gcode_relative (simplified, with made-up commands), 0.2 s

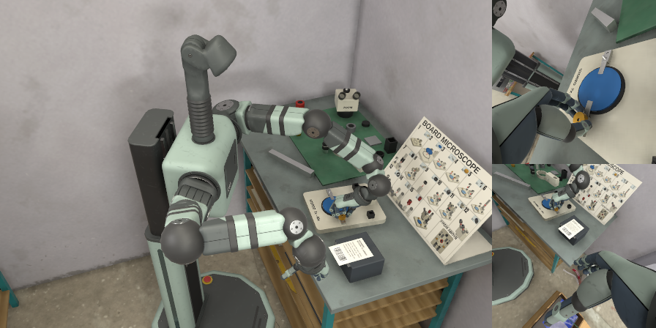R 378 -307 254, -48 5 -88, 71 60 -35, 81, tips 13 -10 103, 18 89 104, 3 90 105, -11 90 102. L 478 121 43, -2 1 -100, 99 -11 -2, 17, tips 19 -25 104, 22 -53 105, 5 -56 106, -9 -36 47. Base. Camera 432 -1029 1209, -19 75 -64, 98 21 -4

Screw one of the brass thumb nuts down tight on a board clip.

T2 G91 G1 X-0.1 Y-0.3 Z-0.7 A0.3 B-0.2 C11.0 S17.7
T2 M100 (thumb) -0.4 1.3 0.3
T2 M100 (index) -0.7 -2.6 0.6
T2 M100 (middle) 0.9 -1.2 -0.5
M100 (base) 0.0 -0.1 0.0
